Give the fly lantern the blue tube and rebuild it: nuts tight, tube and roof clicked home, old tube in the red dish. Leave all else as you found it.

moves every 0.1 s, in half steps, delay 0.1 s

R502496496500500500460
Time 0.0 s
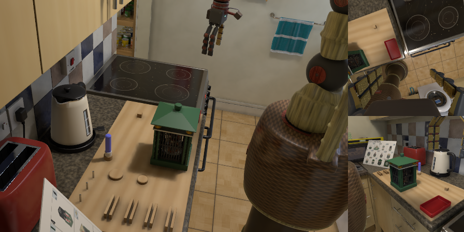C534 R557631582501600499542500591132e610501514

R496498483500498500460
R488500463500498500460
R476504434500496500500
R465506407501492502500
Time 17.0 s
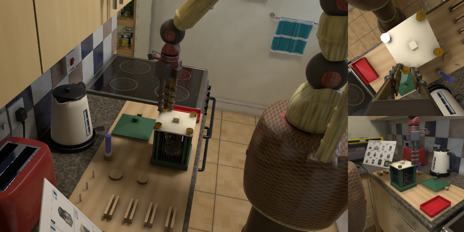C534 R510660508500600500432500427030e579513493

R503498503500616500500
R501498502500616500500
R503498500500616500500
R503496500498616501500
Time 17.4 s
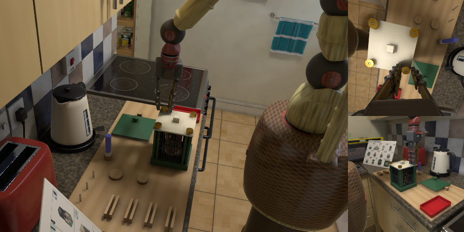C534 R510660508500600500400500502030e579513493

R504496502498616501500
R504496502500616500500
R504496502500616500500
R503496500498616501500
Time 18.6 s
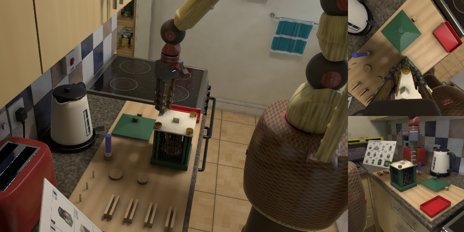C534 R511660508500600500582500558030e580512493

R503496500497616500500
R503496500499616498500
R503498503500616500500
R501498502500616500500
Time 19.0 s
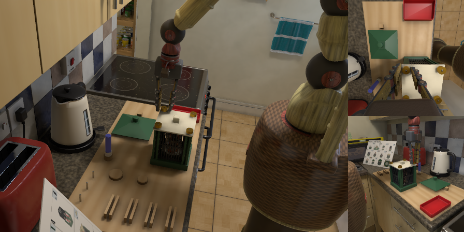C534 R511660508501600500598499478030e579513493

R503496500498616501500
R503496500498616501500
R504496502500614500500
R504496502500608500482
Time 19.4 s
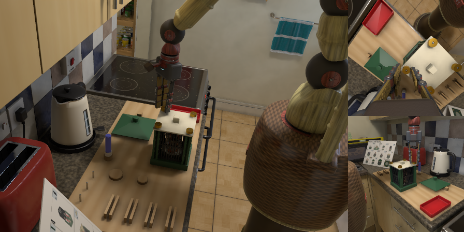C534 R510660508500600500549500413030e579513493

R503496500500570500500
hold
hold
hold
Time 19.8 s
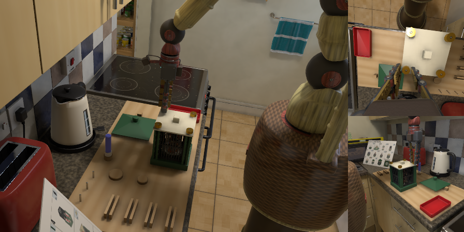C534 R510660508501600500500500400030e579513493

hold
hold
hold
hold
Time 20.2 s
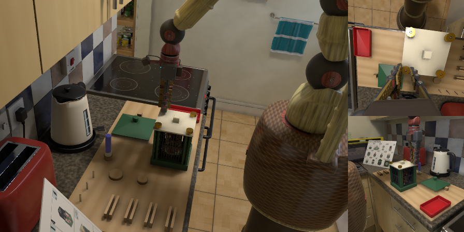C534 R510660508501600500501500400022e579513493

hold
hold
hold
R503496503501456502500
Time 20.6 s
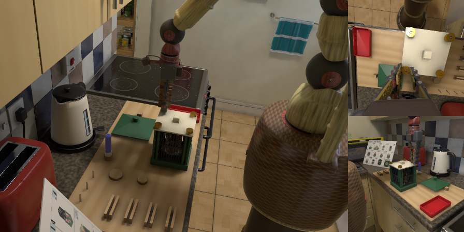C534 R510660508501600500501500400022e579513493

R503496503501408502500
R503496503501386502500
R503496503501384502500
R503496503501384502500
